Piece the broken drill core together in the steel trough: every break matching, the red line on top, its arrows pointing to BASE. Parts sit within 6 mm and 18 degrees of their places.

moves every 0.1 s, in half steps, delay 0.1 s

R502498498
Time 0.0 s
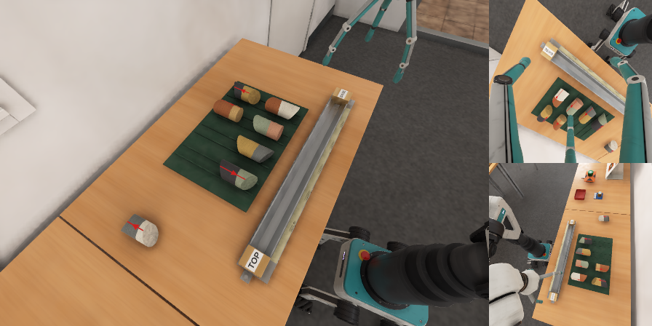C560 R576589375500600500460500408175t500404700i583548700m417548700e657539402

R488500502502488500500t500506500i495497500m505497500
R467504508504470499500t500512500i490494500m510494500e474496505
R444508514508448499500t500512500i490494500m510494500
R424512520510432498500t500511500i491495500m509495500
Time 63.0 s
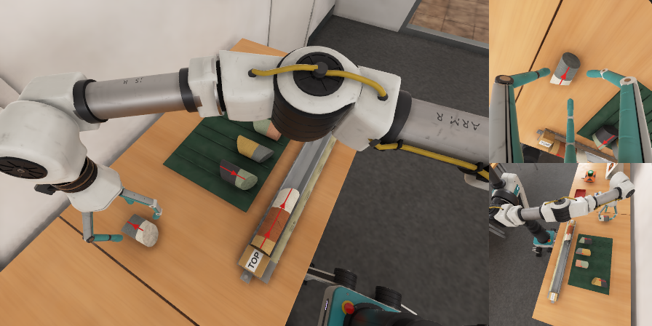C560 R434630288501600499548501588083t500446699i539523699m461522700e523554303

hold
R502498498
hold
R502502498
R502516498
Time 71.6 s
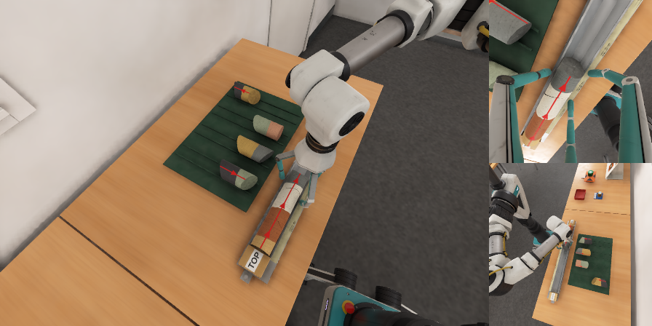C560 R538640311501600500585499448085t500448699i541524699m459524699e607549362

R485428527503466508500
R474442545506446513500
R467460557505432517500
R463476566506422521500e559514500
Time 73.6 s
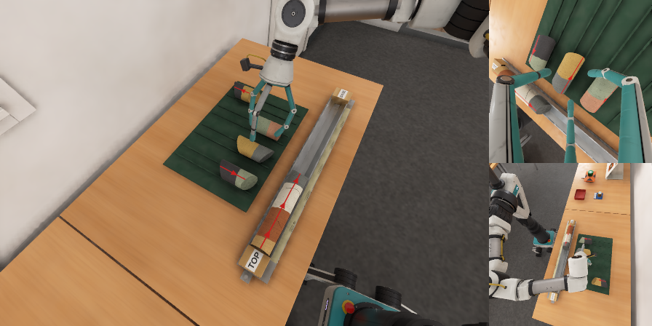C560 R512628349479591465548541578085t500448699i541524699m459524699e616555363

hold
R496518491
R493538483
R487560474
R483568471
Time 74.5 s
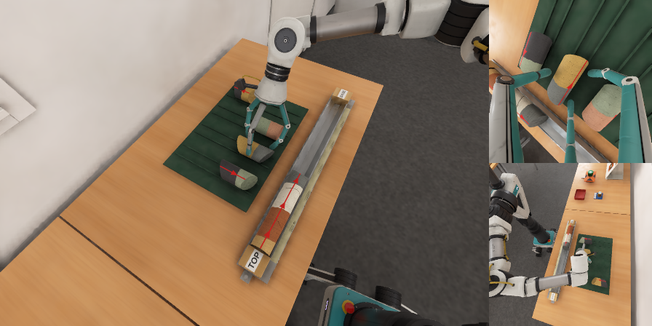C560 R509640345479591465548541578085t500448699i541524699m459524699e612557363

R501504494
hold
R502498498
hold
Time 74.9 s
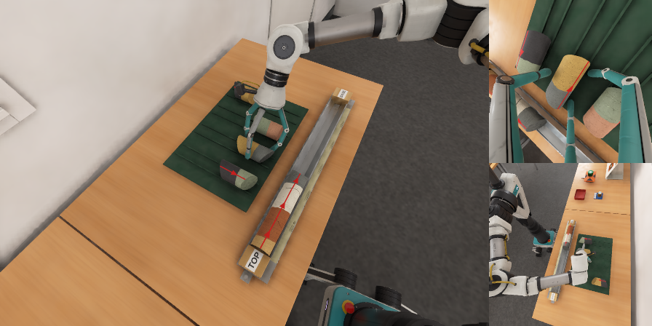C560 R509643344479591465548541578085t500448699i541524699m459524699e612558363

Rt500514500i490494500m510494500
Rt500516502i487492503m513492503
Rt500525497i482489499m518489499
Rt500527495i481489498m519489498
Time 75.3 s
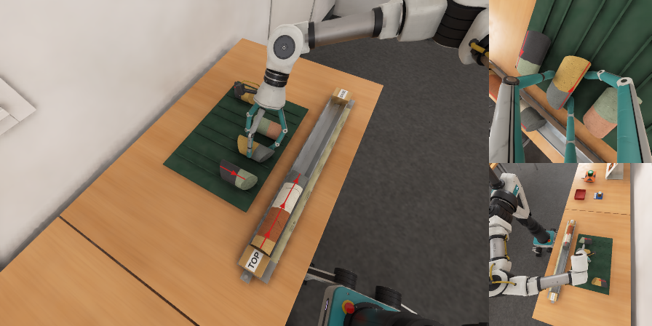C560 R509642344479591465548541578064t500459701i531519701m469519701e612558363

Rt500527494i479485494m521485494
Rt500525496i486484496m514485496
Ri495485497m506485497
Ri500486498m500487498
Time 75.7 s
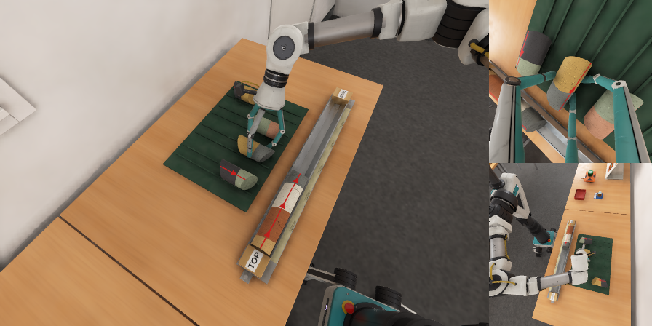C560 R508643344479591465548541578051t500461700i521518700m479518700e612558363

Ri503487499m498487499
Ri505488499m495488499
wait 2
R501492494518500489500
R498486488537500477500e440458496
R495482485551500467500
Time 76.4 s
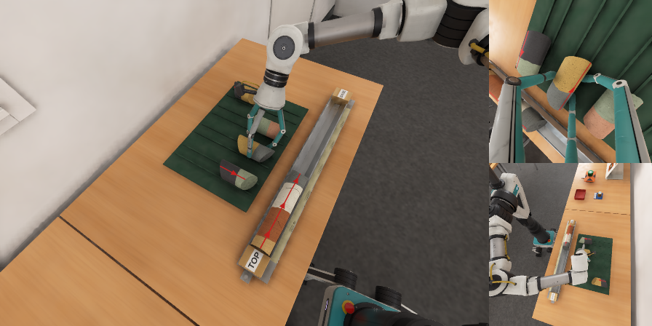C560 R509643344479592466548540578053t500460700i523518700m477518700e612558363

R493480485558500463500
R491482485560500463500
R491484485559500465500
R491486485557500466500
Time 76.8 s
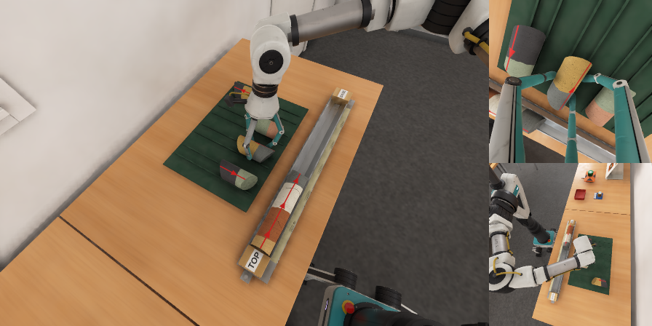C560 R509642343496600492552509585053t500461700i523518700m477519700e598549361

R491490485555500468500
R491492485553500468500
R491496485550500471500e376468443
R494496489537500479500
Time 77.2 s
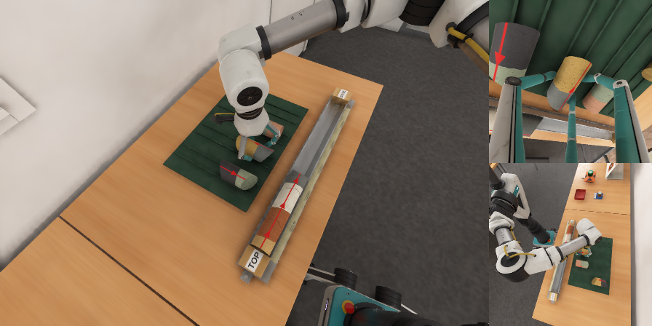C560 R509641343513597521551475583053t500461700i523518700m477518700e579542355

hold
R501496496511502494500
hold
R502496498
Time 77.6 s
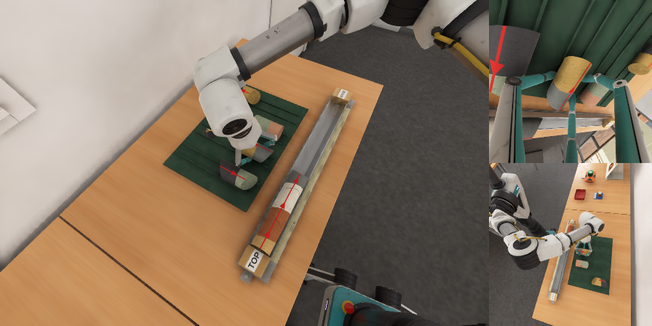C560 R508640343522591535548458577053t500461700i523518700m477518700e568539350

R502496500500500500500
Rt500490500i512507500m488507500
Rt500477499i519511500m481511500
Rt500475499i520512500m480512500
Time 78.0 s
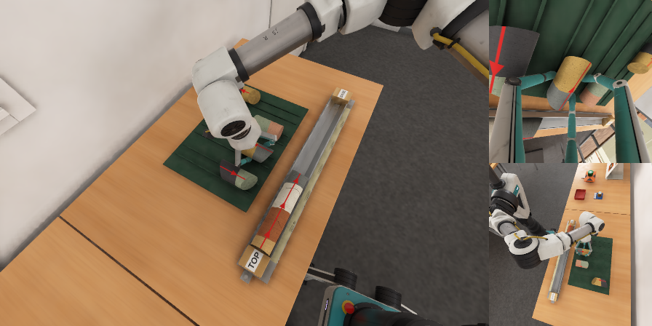C560 R508640343523591536548458577056t500460700i525519700m475519700e568539349

Rt500480498i513508499m487508499
Rt500491500i501499500m499499500
Rt500497500i495496500m505496500
Rt500503501
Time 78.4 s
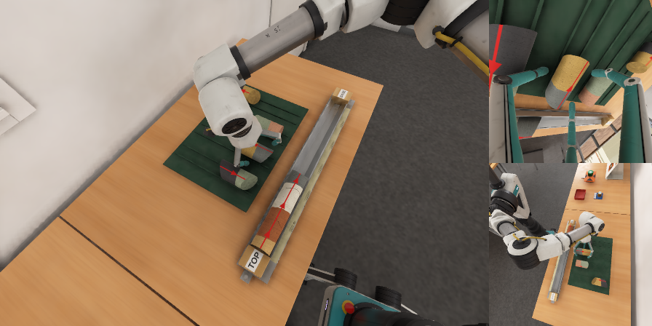C560 R509639344522591536548458577098t500442699i545530700m455530700e568539350

Rt500507502i496498500m504498500
R501502496t500511502i498499500m502499500
Rt500513501
Rt500510499
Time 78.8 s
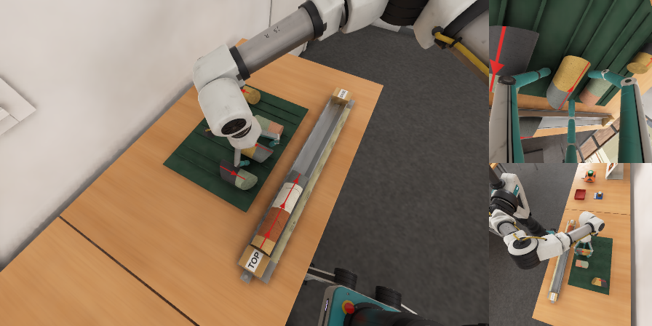C560 R508640343522591536548458577084t500449701i539526700m461526700e568539349

Rt500500499i500499500m500499500
Rt500491498
Rt500484497
Rt500493499i501499500m499499500
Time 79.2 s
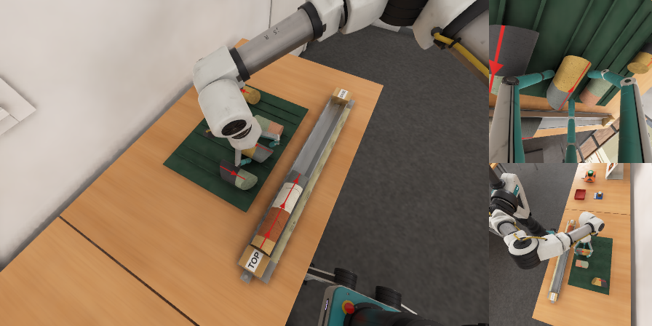C560 R508640343523591536548458577080t500453700i539525700m461525700e568539349

R502498498498500502500
R504498501485500509500t500503502
R507498507469500520500t500505503
R510498512456500528500t500506503
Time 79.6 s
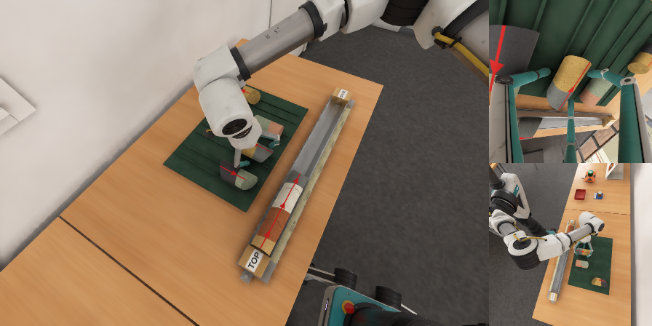C560 R508640343522591534548459578084t500447699i539524700m461524700e569539350

R511498514449500531500t500502500
R511500514447500534500t500499499i501500500
R511502514447500534500t500497498m499499500
R511504514447500534500
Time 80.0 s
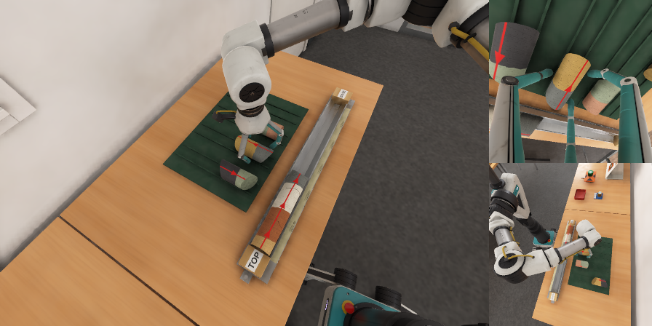C560 R509641344508599511552486584082t500451701i540524700m461524700e586544358

R511504514449500533500
R508502511462500527500
hold
Ri501499500
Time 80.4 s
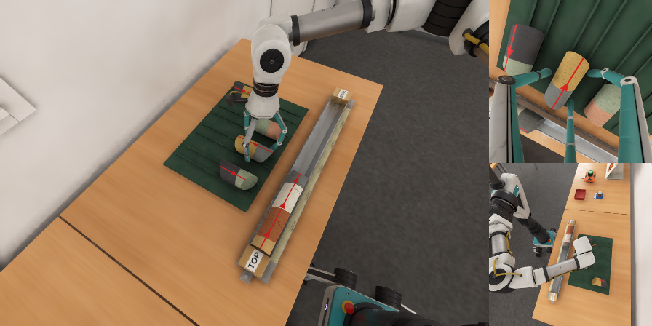C560 R509642344492599485552517584083t500449700i540524700m460523700e603552362

hold
hold
hold
Rt500513500i488494500m511494500
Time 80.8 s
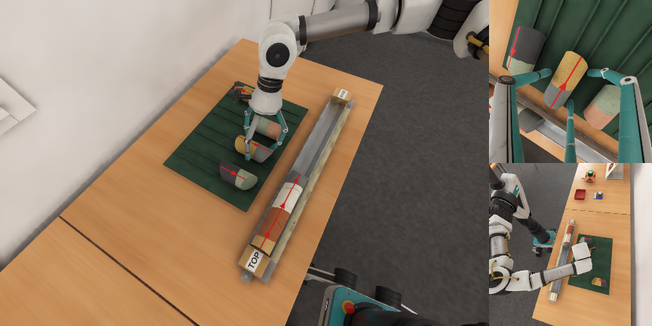C560 R509642344488597481551523583083t500449700i541523700m460523700e606554362

Rt500518501i485492502m514492502
Rt500526497i480489498m520488498
Rt500527495i480489497m520488497
Rt500527495i478485494m522485494
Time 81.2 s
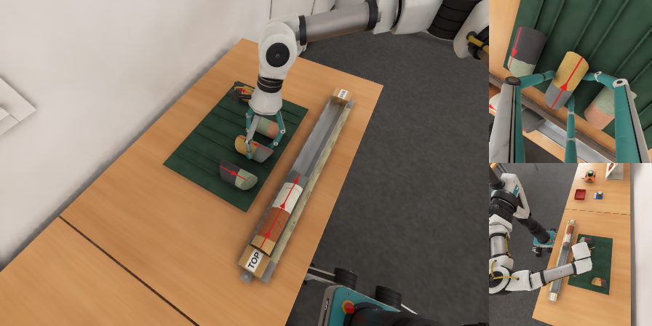C560 R509642344488597481551523583056t500459701i526518701m474518701e606554362

Ri485484496m520481493
Ri494485497m515479493
R502498500i500487498m508480495
Ri503488499m505482496
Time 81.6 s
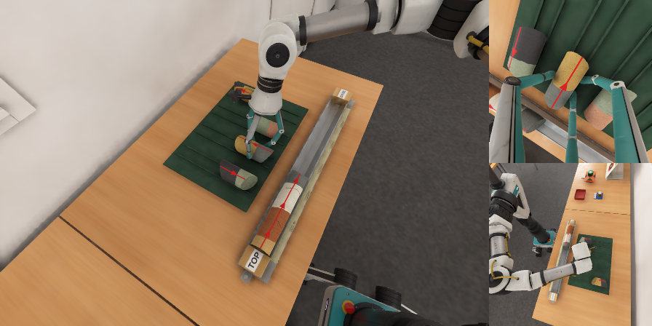C560 R509642344488597481551523583048t500459701i519517700m483517699e606554362

Ri504488500m503482497
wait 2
R502478500
R502456500500502500500
R506428497502514498500e510474498
R510406490504530497500
R527404483505550495500
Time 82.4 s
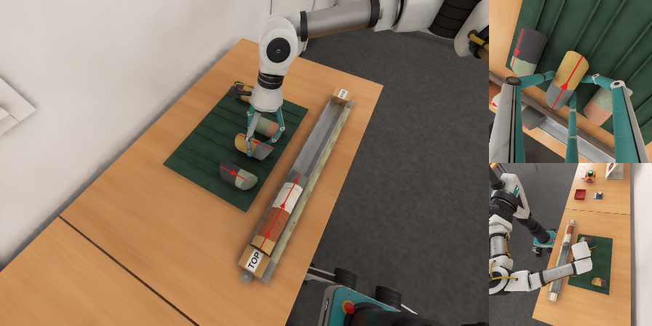C560 R509638344488597481552523582049t500460701i521517701m482517700e607552362

R544418476507566493500
R561442469508578490500
R571462465508582490500
R577478462506584489500
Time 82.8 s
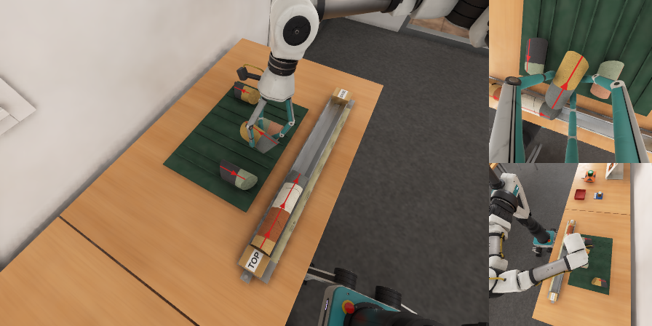C560 R514626342486598488575518564049t500459701i521517701m482517700e613548362

R579488462504584489500
R580492461504584487500
R579494462504584487500
R580494461502584487500
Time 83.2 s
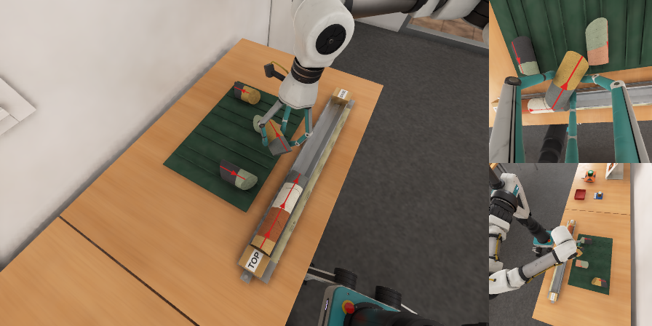C560 R526624338489599497596512527049t500459701i521517701m482517700e620549362

R580494461500584488500
R581496463498584488500
R577498464498582488500
R566504470496574489500
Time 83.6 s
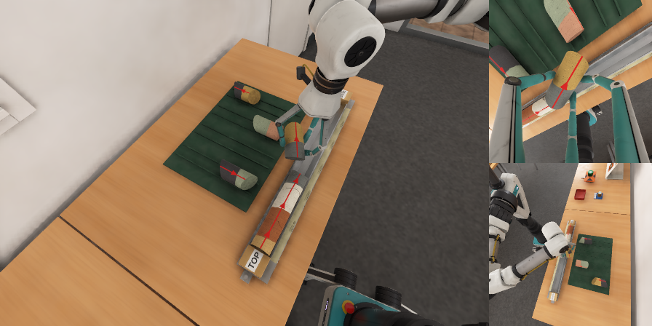C560 R538624333494600501598506483049t500459701i521517701m482517700e626551361

R550508475496560491500
R532506484497540492500
hold
R507498495
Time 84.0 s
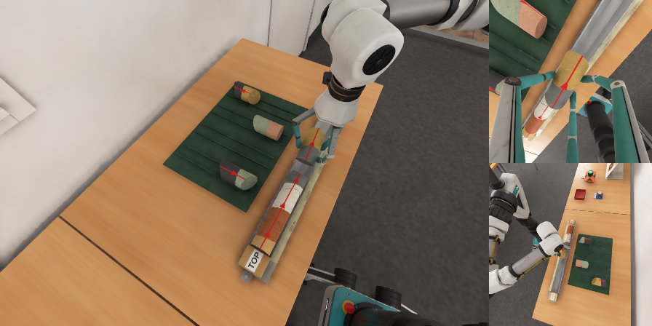C560 R547626329500600500587500451049t500459701i521517701m482517700e630553361

Re508494499
hold
hold
hold
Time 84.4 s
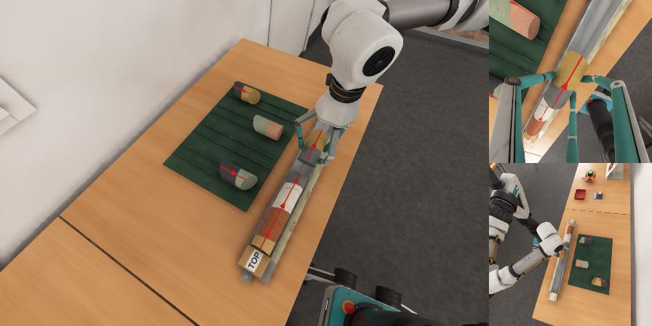C560 R548626329501600500585499448049t500459701i521517701m482517700e630553361

hold
R499512496504500501500
R499530494504502501500
R499552492506502499500
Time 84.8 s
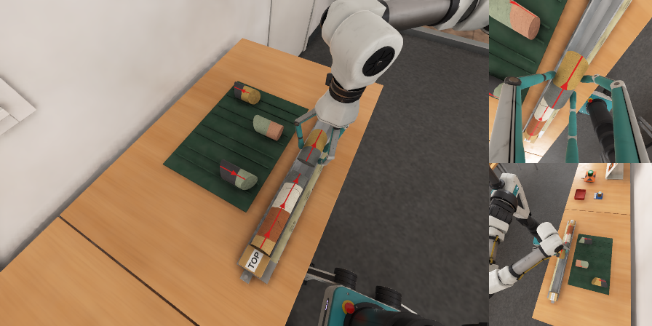C560 R548626329501600500585499448049t500459701i521517701m482517700e630552361

R499562492506502499500e487504504
R499558494e488502502
R499546496
R501532496
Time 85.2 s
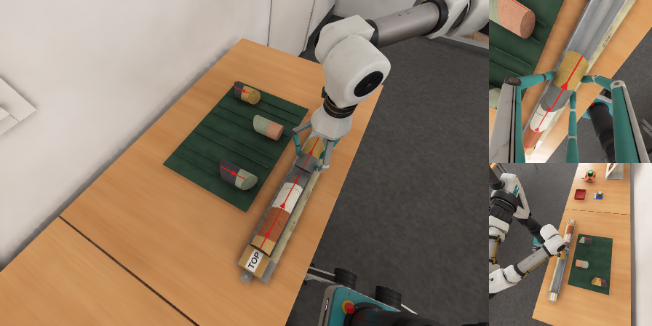C560 R548635328502600502585500447049t500459701i521517701m482517700e627553361

R501524496
hold
hold
hold
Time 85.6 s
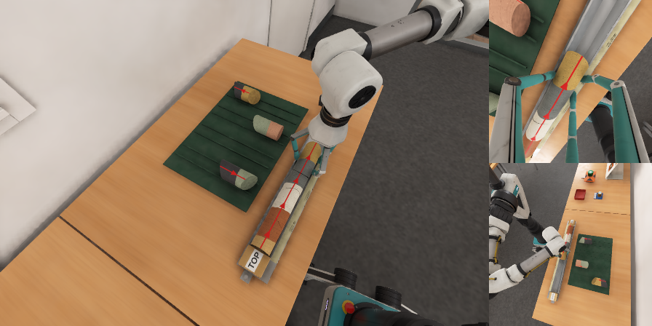C560 R548641328502600503585500447049t500459701i521517701m482517700e626553362

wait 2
Rt500490500i512507500m488507500
Rt500477499i519511500m482510500
Rt500475499i520512501m481511501
R502500498t500484499i516509499m480511500
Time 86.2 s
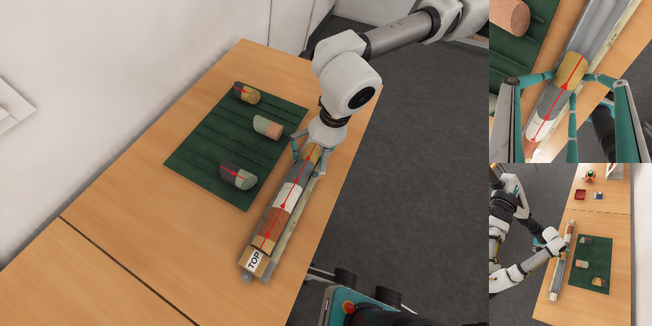C560 R548641328501600503585500447067t500451701i531522701m474521700e626553362

Rt500504500i505500499m490502500
Rt500511500i499496498m496497499
Rt500511500i496495499m502494500
Rt500506500
